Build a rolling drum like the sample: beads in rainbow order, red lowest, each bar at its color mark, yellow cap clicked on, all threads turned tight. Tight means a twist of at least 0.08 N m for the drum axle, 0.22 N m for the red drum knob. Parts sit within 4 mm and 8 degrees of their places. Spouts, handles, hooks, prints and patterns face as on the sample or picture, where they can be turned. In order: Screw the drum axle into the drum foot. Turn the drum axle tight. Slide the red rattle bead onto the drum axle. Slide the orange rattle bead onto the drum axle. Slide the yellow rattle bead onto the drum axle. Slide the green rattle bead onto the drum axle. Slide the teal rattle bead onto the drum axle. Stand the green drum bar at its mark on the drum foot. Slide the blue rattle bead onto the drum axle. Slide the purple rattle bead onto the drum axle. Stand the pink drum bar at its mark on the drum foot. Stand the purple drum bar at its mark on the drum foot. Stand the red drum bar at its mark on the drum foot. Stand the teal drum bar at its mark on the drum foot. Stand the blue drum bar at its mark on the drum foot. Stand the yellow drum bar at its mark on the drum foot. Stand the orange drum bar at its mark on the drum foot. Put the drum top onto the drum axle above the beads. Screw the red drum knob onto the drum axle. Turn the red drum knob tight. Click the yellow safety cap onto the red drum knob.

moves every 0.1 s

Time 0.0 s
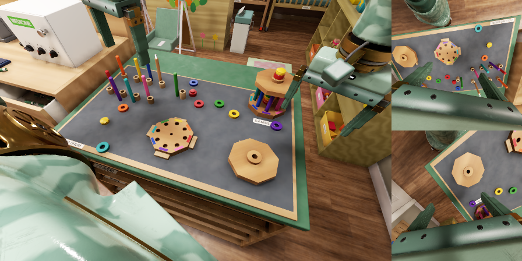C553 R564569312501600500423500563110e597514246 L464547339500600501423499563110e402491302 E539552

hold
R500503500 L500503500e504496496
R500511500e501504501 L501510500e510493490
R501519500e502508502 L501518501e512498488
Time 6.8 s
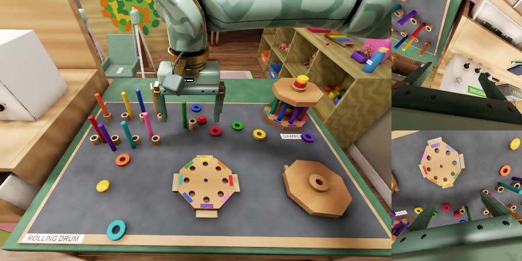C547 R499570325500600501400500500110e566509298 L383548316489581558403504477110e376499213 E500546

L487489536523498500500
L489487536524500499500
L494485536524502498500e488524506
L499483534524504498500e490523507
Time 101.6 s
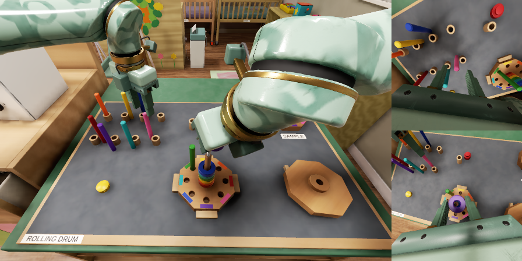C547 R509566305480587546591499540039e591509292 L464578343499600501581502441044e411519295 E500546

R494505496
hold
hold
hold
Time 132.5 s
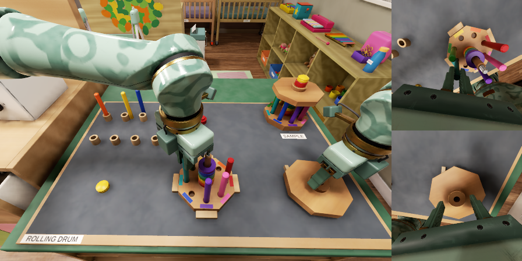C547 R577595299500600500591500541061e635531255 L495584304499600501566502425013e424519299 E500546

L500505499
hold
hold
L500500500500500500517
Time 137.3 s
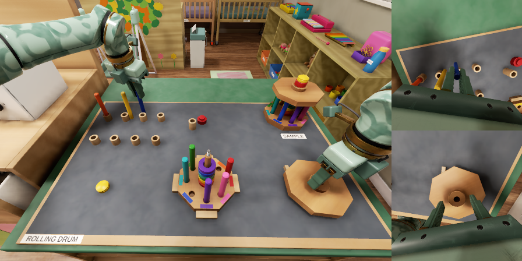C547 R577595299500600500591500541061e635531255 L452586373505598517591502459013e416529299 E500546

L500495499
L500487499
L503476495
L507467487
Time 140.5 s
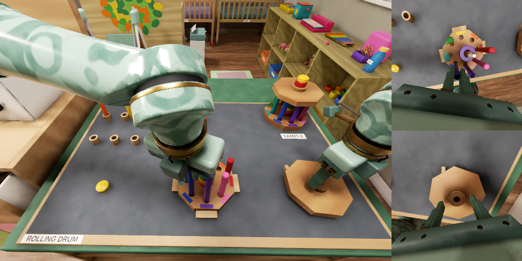C547 R577595299500600500591500541061e635531255 L499579295506598517591501459013e425516298 E500546

L500504499
L500508499
L500509500
L500509500
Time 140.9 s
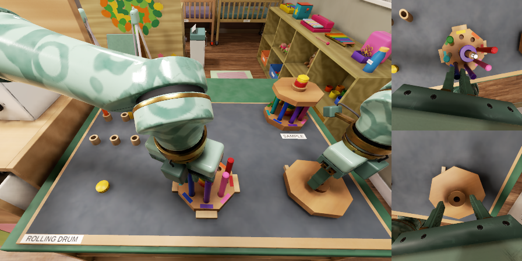C547 R577595299500600500591500541061e635531255 L499582295506598517591501459013e425518299 E500546

L500509499
L500508499
L500505499
hold
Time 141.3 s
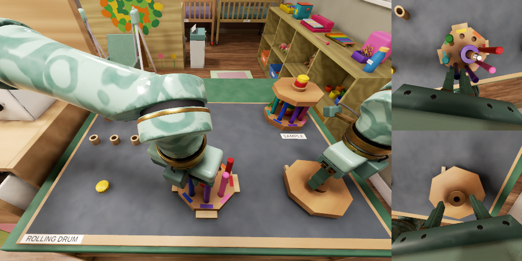C547 R577595299500600500591500541061e635531255 L499585295506598517591501459013e426519300 E500546

hold
L500500500500500500511
hold
hold
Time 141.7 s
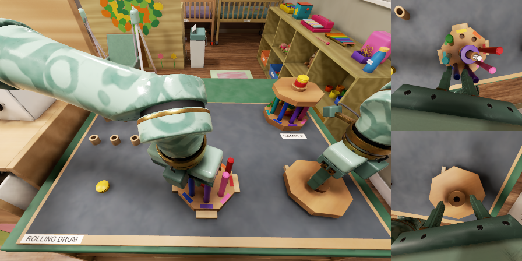C547 R577595299500600500591500541061e635531255 L499586295506598517591501459024e426519300 E500546

L500500499
L500495499
L500486499
L496477504
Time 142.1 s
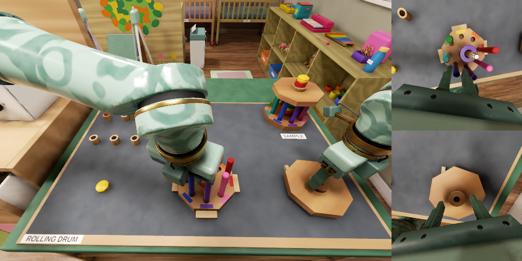C547 R577595299500600500591500541061e635531255 L499582295506598517591501459024e426518299 E500546

L491471511
L483474521
L475483532
L470491539
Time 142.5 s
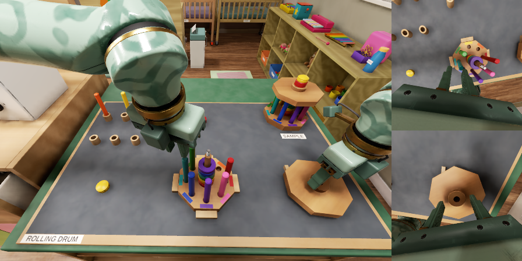C547 R577595299500600500591500541061e635531255 L490572306507598517591501459024e416513295 E500546

L468496541
L468498540
L468499540
L469500540
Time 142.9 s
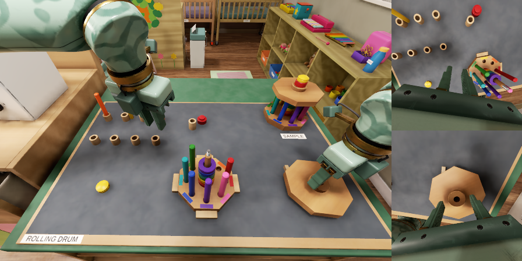C547 R577595299500600500591500541061e635531255 L476571324506598516591501459024e405515291 E500546

L469500541
L469500541
L469500540e495500497
L469500540
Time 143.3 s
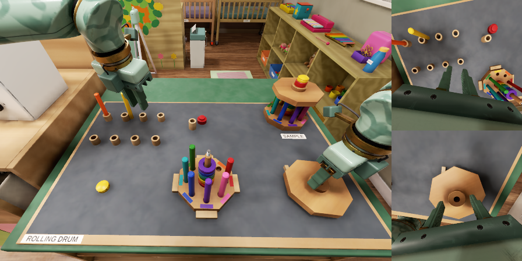C548 R577595299500600500591500541061e635531255 L462572342506598516591501459024e401517289 E500546

L469499540
L470501539
L472502537
L474504535
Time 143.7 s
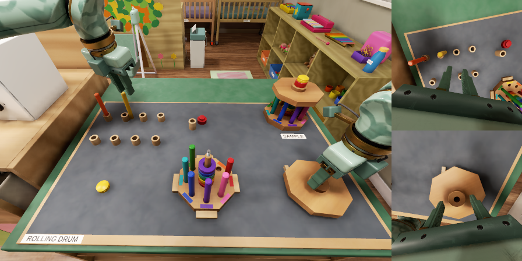C548 R577595299500600500591500541061e635531255 L448572359506598516591501459024e403518290 E500546

L476507532
L481510525
L490513514
L496511506
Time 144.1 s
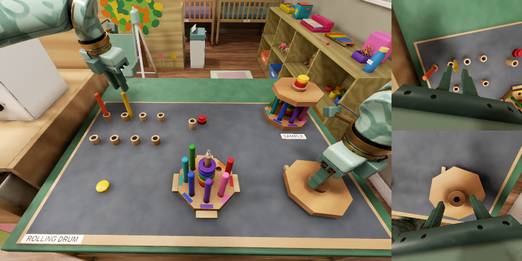C548 R577595299500600500591500541061e635531255 L441576368506599516591501459024e407522294 E500546

hold
L501500500
hold
hold
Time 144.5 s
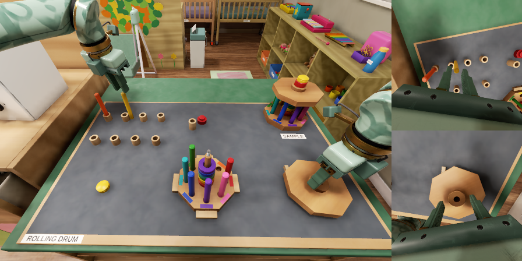C547 R577595299500600500591500541061e635531255 L441578369506598517591502459024e407523294 E500546

L500499499500500500506
hold
hold
L500500500
L500503500
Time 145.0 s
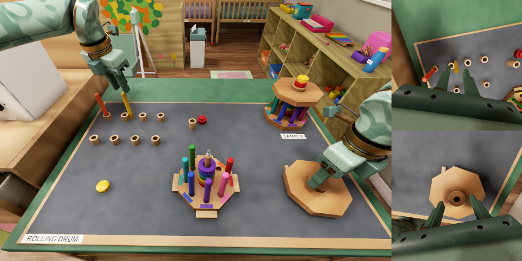C547 R577595299500600500591500541061e635531255 L441578369506598517591502459030e407523294 E500546

L500508499
L500513499
L500517499
L500516499
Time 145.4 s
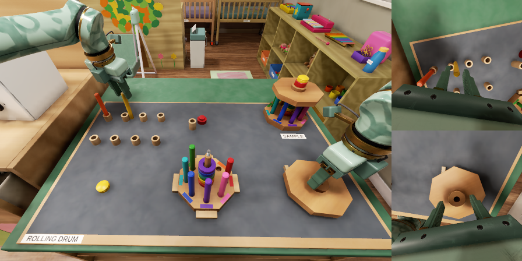C547 R577595299500600500591500541061e635531255 L441584368505598517591502459030e406526294 E500546

L500511500
L500506499
hold
hold
hold
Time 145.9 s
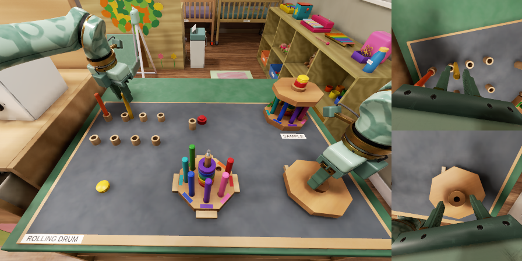C547 R577595299500600500591500541061e635531255 L441587368506598517591502459030e406528294 E500546

L500499500500500500470
hold
hold
hold
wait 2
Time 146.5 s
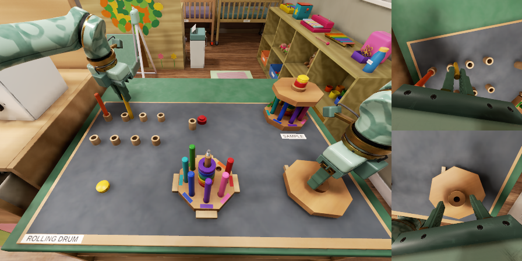C547 R577595299500600500591500541061e635531255 L441587368505598517591502459013e406528295 E500546

L500495499
L500487499
L506479494
L517474486
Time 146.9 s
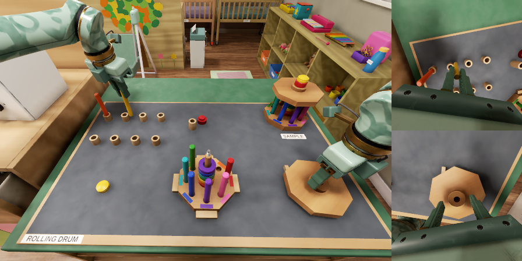C548 R577595299500600500591500541061e635531255 L442582367506598517591502459013e406525294 E500546

L527476478
L534484472
L538492469
L540497467
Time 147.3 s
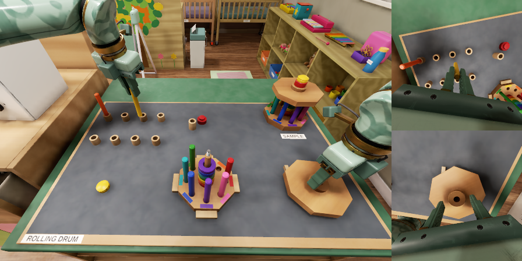C547 R577595299500600500591500541061e635531255 L454574358505598517591502459013e406519293 E500546

L540499467
L540500467
L541500467
L540500468
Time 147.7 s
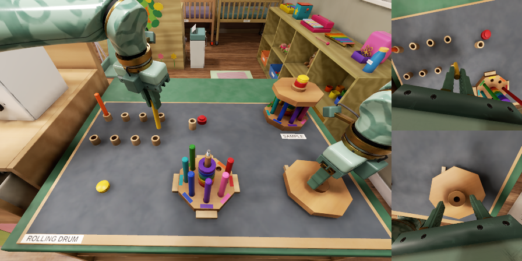C547 R577595299500600500591500541061e635531255 L474575342506598517591502459013e410518294 E500546

L540500468
L539501468
L538501469
L537501470
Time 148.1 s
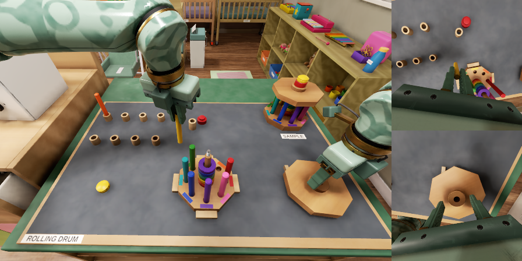C547 R577595299500600500591500541061e635531255 L492575329506598517591502459013e420516297 E500546

L535503471
L533504473
L525506479
L515509487
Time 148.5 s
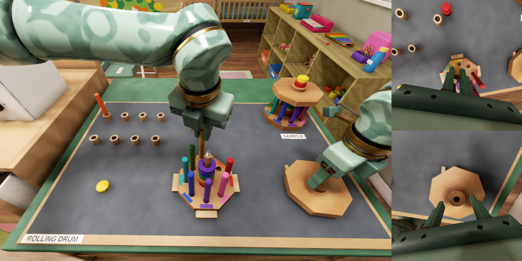C547 R577595299500600500591500541061e634531255 L506577318506598517591502459013e431516300 E500546

L507508494
L502503498
hold
hold
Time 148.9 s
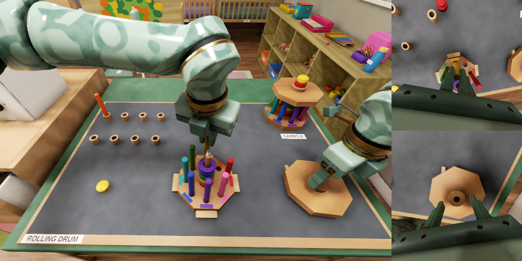C547 R577595299500600500591500541061e635531255 L508579316506598517591501459013e433518300 E500546

L500504500
L501509500
L501510500
L500509500
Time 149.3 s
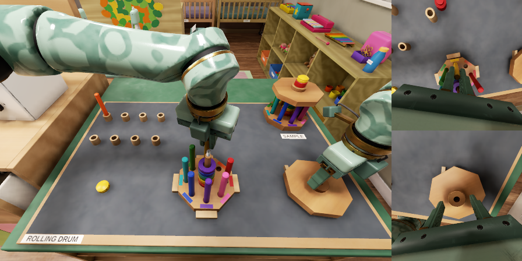C547 R577595299500600500591500541061e635531255 L508582317506598517591502459013e433519301 E500546

L499509499
L500509500
L500505500
L500501499
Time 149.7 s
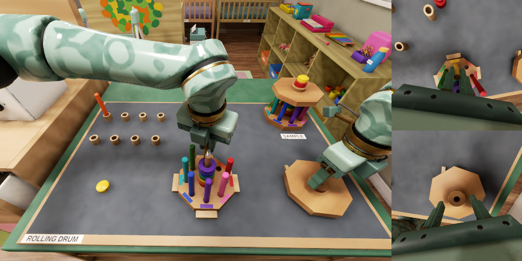C547 R577595299500600500591500541061e635531255 L508586317506598517591502459013e434521301 E500546

hold
hold
L500501499499500500517
hold
hold
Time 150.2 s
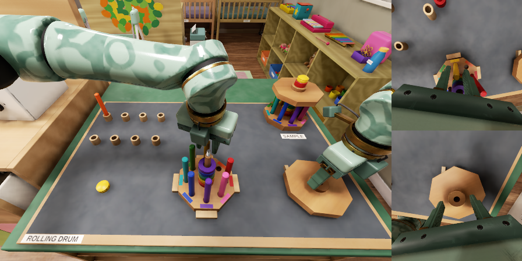C547 R577595299500600500591500541061e635531255 L508586317506598517591501459030e434522301 E500546

L500499500
hold
L500491499
L499482500
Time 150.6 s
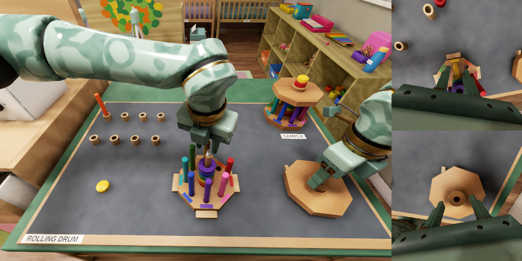C548 R577595299500600500591500541061e635531255 L508584316506598517591501459030e434521301 E500546

L491474505501500500500
L480470511501499500500
L468477518502497499500
L458487524502497499500
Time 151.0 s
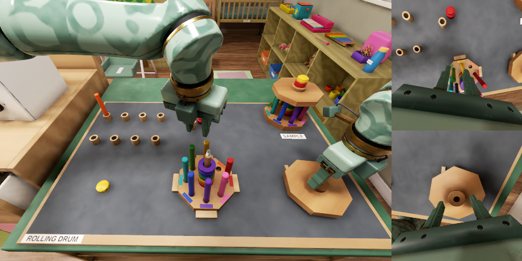C547 R577595299500600500591500541061e635531255 L500573321507598519592501461030e425515298 E500546

L453494527503497499500
L453497528503497500500
L453498527503497500500
L453499527503496499500
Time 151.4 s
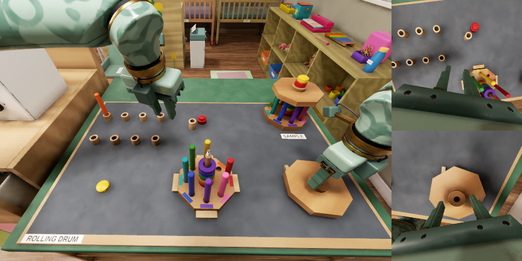C547 R577595299500600500591500541061e635531255 L479572333507597523594502465030e409516293 E500546

L453500527503496499500
L453499528503497500500
L453499528503497500500
L453499527503496499500
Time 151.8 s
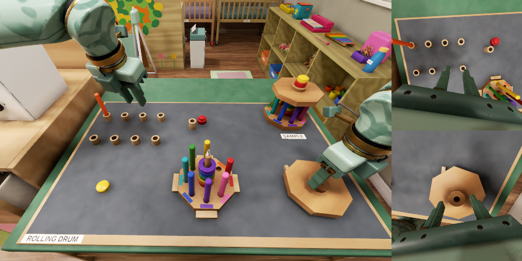C547 R577595299500600500591500541061e635531255 L461572344507596526595502469030e397519287 E500546

L453500527503496499500
L454500527503497500500
L455500526503497500500
L457501525503497500500e493503495
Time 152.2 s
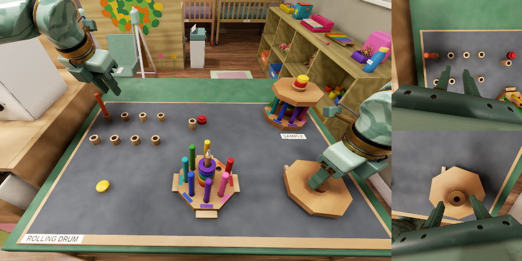C547 R577595299500600500591500541061e635531255 L437572357507595531597501474030e390522282 E500546

L460504524503497500500
L463507522503497500500
L474511515
L487513508501499500500
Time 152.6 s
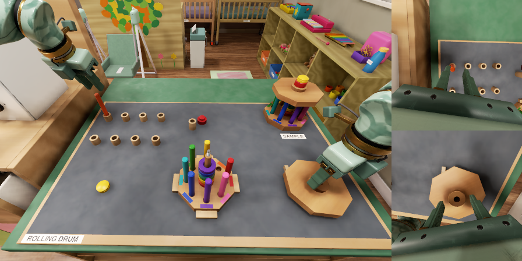C548 R578596299500600500591500541061e635531255 L421575366506594534597502478030e389525282 E500546

L495509503
hold
hold
L501505499
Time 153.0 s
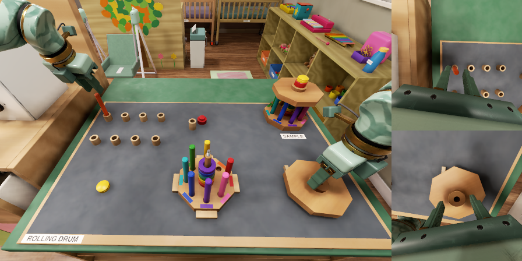C547 R577596299500600500591500541061e635531255 L420578367506594534598502478030e389526282 E500546

L500512499
L500516499
L500516500
L500513500
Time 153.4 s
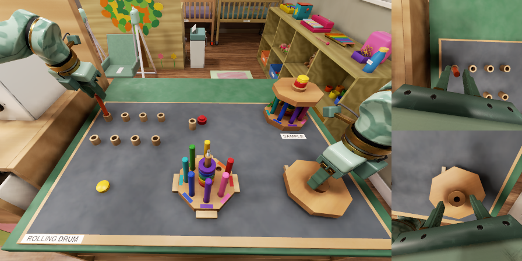C547 R577596299500600500591500541061e635531255 L420584367506594534598502478030e388529282 E500546

L500509499
L500504499
hold
hold
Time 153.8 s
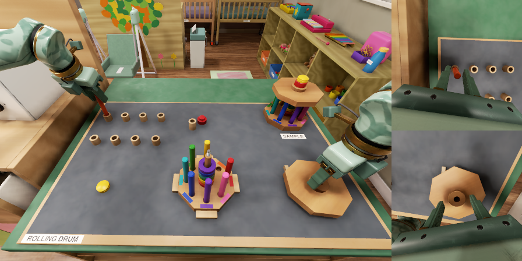C547 R577596299500600500591500541061e635531255 L420587367506594534598502478030e388530282 E500546

L500499500500500500470
hold
hold
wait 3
L500498499
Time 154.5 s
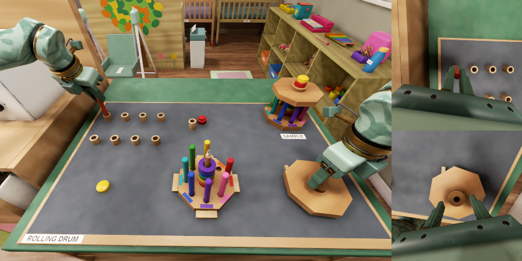C547 R577596299500600500591500541061e635531255 L420587367506594534598502478013e388530282 E500546

L500490499
L502481498
L511473493
L522471487
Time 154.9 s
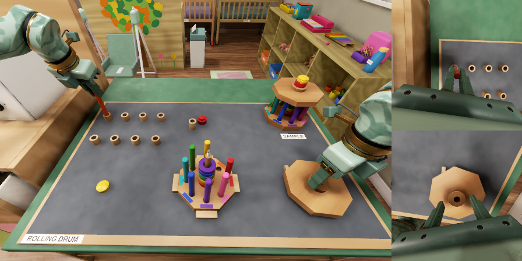C548 R578596299500600500591500541061e635531255 L422580366505594535598503478013e388527282 E500546

L534474480
L542481475
L545485474
L546486473
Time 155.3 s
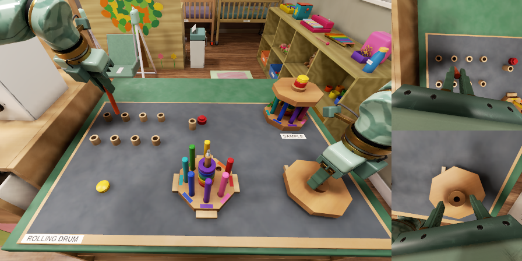C547 R577596299500600500591500541061e635531255 L439571357505594535598502479013e390521282 E500546

L546486473e512484506
L545486474
L545486474
L545486473
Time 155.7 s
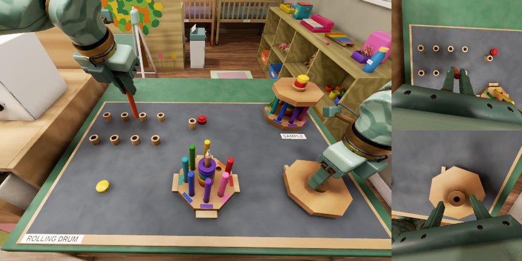C547 R577595299500600500591500541061e635531255 L459564345506594535598502479013e397515285 E500546

L545486473
L545486474
L545485474
L544485474
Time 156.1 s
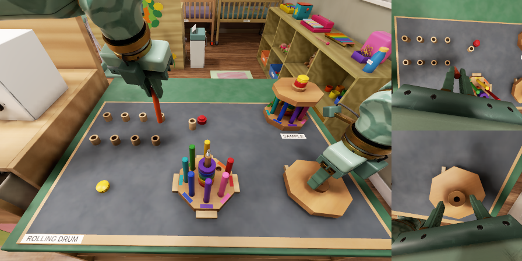C548 R577595299500600500591500541061e635531255 L480558334506594535598502479013e409508290 E500546

L545486474
L545486474
L545486473
L544488474
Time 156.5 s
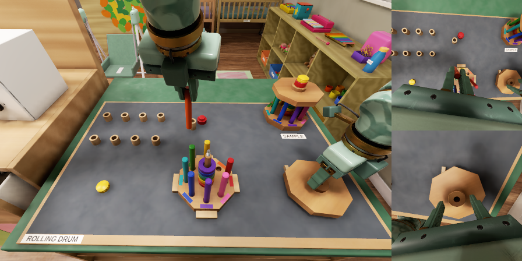C548 R577595299500600500591500541061e635531255 L497553324506594535598502479013e425502292 E500546

L541496476
L537507478
L526520485
L514530492
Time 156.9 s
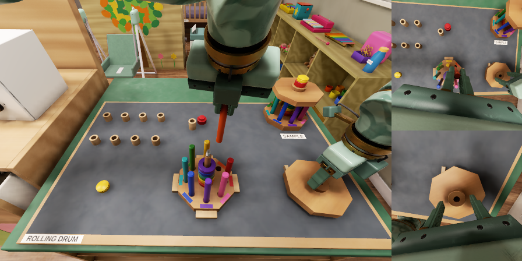C547 R577595299500600500591500541061e634531255 L515555314505593535598502479013e440502294 E500546

L505534497
L500534499
L499532499
L500531499
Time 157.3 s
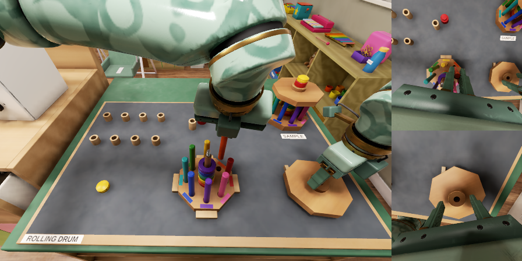C547 R577595299500600500591500541061e635531255 L517570313506593535598502479013e442510298 E500546

L500526499
L499519500
L499510500
L500503499
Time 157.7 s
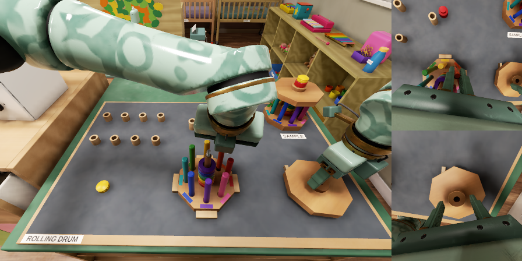C547 R577595299500600500591500541061e635531255 L517579313506593535598502478013e443515300 E500546

hold
hold
L500503500
L500508500
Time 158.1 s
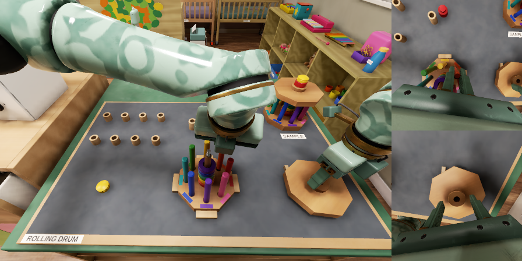C547 R577595299500600500591500541061e635531255 L517580313506593535598502478013e443515300 E500546

L500510500
L500509499
L500509499
L500508499
